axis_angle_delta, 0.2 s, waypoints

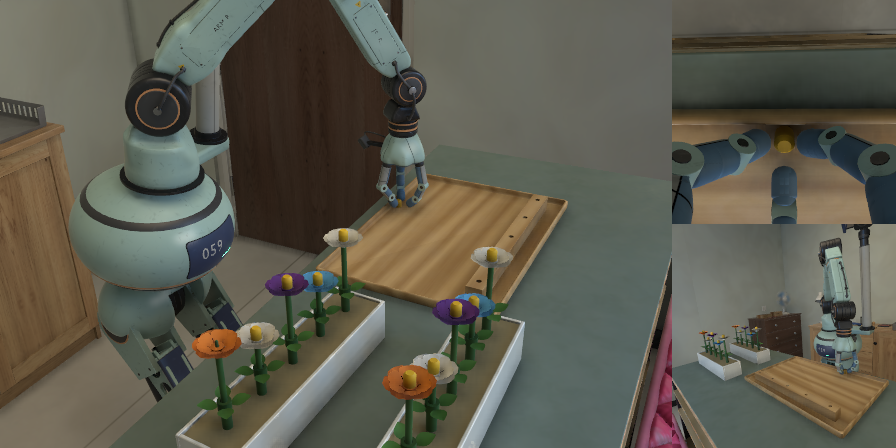R 347 287 26, -1 0 -100, 51 86 0, 21, tips 0 -19 146, 16 9 147, -16 9 147. Base. Camera 918 -985 699, -44 77 -46, 87 48 -3

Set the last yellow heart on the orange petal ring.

position: 0.0 0.0 -0.2; rotation: 0.57 -0.81 0.11 0.1; gripper: 2.1; thumb: 0.0 0.0 0.0; index: 0.0 0.0 0.0; middle: 0.0 0.0 0.0
base: 0.0 0.0 0.0
